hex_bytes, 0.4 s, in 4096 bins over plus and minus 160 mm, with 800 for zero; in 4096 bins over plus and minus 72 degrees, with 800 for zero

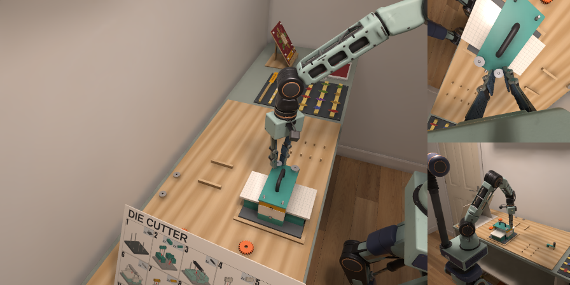R 182 688 697, -1 100 -1, -92 -1 -40, 23. Base. Camera 1657, -3 65 76, 100 4 0

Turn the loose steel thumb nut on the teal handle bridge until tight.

7F57FE803803808BAFFF6800800800
